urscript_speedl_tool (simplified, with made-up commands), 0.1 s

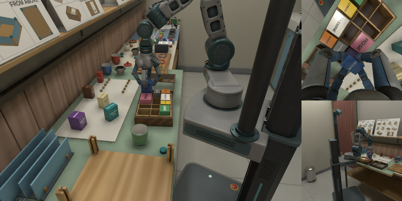R -30 473 919, -1 100 1, -98 -1 22, 50, tips 0 -33 158, 28 0 156, 0 36 157, -27 0 155. Base. Camera 600, -1 54 84, 100 2 0

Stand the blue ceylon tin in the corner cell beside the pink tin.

speedl(in_tool([0.000, 0.001, 0.061, 0.00, 0.00, 0.00]), a=5)
rq_move(200)
set_thumb([0.000, 0.000, 0.000])
set_index([0.000, 0.000, 0.000])
set_middle([0.000, 0.000, 0.000])
set_ring([0.000, 0.000, 0.000])
set_base([0.000, 0.000, 0.00])
